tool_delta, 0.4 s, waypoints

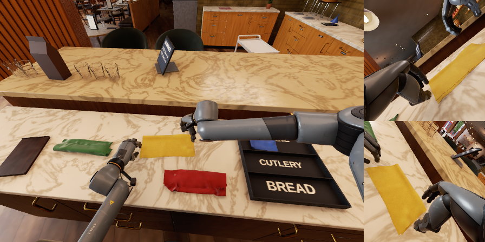R 33 534 434, 5 100 -8, -44 9 89, 60, tips 17 8 124, 27 85 124, 6 85 125, -16 85 121. L -215 599 388, 10 82 56, -15 57 -81, 16, tips 17 -31 123, 25 -63 125, 6 -63 124, -14 -63 121. Base. Head 6 46. Camera 643, 0 72 70, 100 0 0

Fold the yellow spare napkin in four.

R533521515495498449501t500500500i500500500m500499500r500500500 L500500500500500500501t500500500i500499501m500500500r500500500 B500500500
